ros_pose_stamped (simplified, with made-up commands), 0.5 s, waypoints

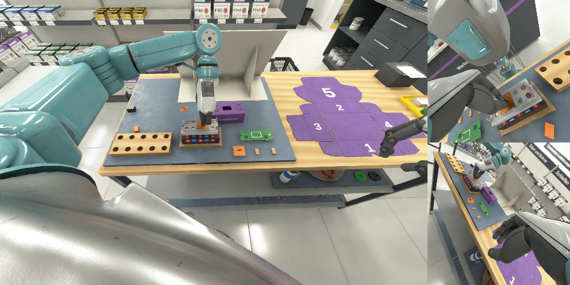R 443 -227 210, 0 0 -100, 57 82 0, 22, tips 15 28 124, 23 65 125, 6 65 125. L 425 227 105, 1 11 -99, 80 59 8, 0, tips 15 -41 124, 17 -54 125, 6 -44 66. Base. Camera 137 34 478, 50 27 -82, 47 -88 0
right_pose: {position: {x: 0.4435, y: -0.2268, z: 0.2101}, orientation: {x: -0.300, y: -0.954, z: -0.001, w: 0.000}}
right_gripper: {position: 0.0219}
right_thumb: {thumb_x: 0.0153, thumb_y: 0.0283, thumb_z: 0.1243}
right_index: {index_x: 0.0235, index_y: 0.0651, index_z: 0.1254}
right_middle: {middle_x: 0.0059, middle_y: 0.0653, middle_z: 0.1253}
left_pose: {position: {x: 0.4246, y: 0.2272, z: 0.1048}, orientation: {x: -0.447, y: -0.893, z: -0.053, w: 0.022}}
left_gripper: {position: 0.0000}
left_thumb: {thumb_x: 0.0152, thumb_y: -0.0409, thumb_z: 0.1240}
left_index: {index_x: 0.0167, index_y: -0.0541, index_z: 0.1254}
left_middle: {middle_x: 0.0064, middle_y: -0.0438, middle_z: 0.0664}
base: {forward: 0.0000, left: 0.0000, turn_left: 0.000}

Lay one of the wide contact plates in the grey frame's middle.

right_pose: {position: {x: 0.4435, y: -0.2269, z: 0.2101}, orientation: {x: -0.300, y: -0.954, z: -0.001, w: 0.000}}
right_gripper: {position: 0.0217}
right_thumb: {thumb_x: 0.0155, thumb_y: 0.0287, thumb_z: 0.1243}
right_index: {index_x: 0.0234, index_y: 0.0650, index_z: 0.1254}
right_middle: {middle_x: 0.0059, middle_y: 0.0645, middle_z: 0.1253}
left_pose: {position: {x: 0.4243, y: 0.2261, z: 0.1015}, orientation: {x: -0.449, y: -0.893, z: -0.010, w: 0.014}}
left_thumb: {thumb_x: 0.0159, thumb_y: -0.0456, thumb_z: 0.1226}
left_index: {index_x: 0.0168, index_y: -0.0505, index_z: 0.1237}
left_middle: {middle_x: 0.0064, middle_y: -0.0437, middle_z: 0.0662}
